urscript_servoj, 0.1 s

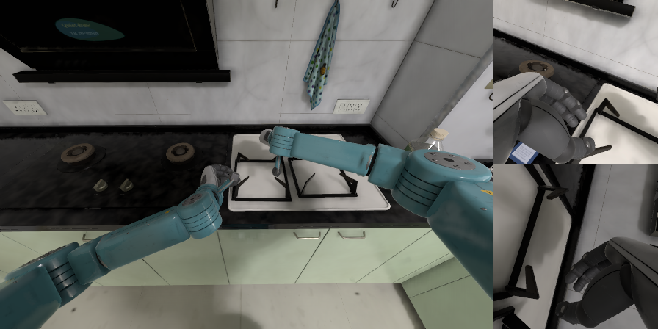R joints 87 18 -91 74 21 -58 16, 716 -117 112, 55 -54 -64, 70 71 1, 26, tips 15 26 124, 24 68 126, 7 67 125. L joints 49 26 -65 118 -10 -84 134, 553 46 110, 58 -58 -57, -71 -71 -1, 25, tips 15 -27 124, 24 -66 125, 6 -67 125. Torso joints 257. Base. Head 0 43. Camera 171 0 517, 73 0 -68, 0 -100 0
servoj([1.5219, 0.3210, -1.5853, 1.2973, 0.3699, -1.0061, 0.2829]) # right
rq_move(185) # right
set_thumb([0.015, 0.026, 0.124]) # right
set_index([0.024, 0.068, 0.126]) # right
set_middle([0.007, 0.067, 0.125]) # right
servoj([0.8620, 0.4463, -1.1326, 2.0548, -0.1780, -1.4593, 2.3343]) # left
rq_move(189) # left
set_thumb([0.015, -0.027, 0.124]) # left
set_index([0.024, -0.066, 0.125]) # left
set_middle([0.006, -0.067, 0.125]) # left
set_torso([0.257])
set_base([0.000, 0.000, 0.0000])
set_head([0.0011, 0.7510])

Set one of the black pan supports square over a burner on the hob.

servoj([1.4769, 0.3307, -1.5920, 1.2810, 0.3199, -0.9802, 0.3128]) # right
rq_move(186) # right
set_middle([0.006, 0.067, 0.125]) # right
servoj([0.8259, 0.4288, -1.1539, 1.9994, -0.2264, -1.4033, 2.3569]) # left
rq_move(188) # left
set_index([0.023, -0.067, 0.125]) # left
set_base([0.000, 0.000, 0.0001])
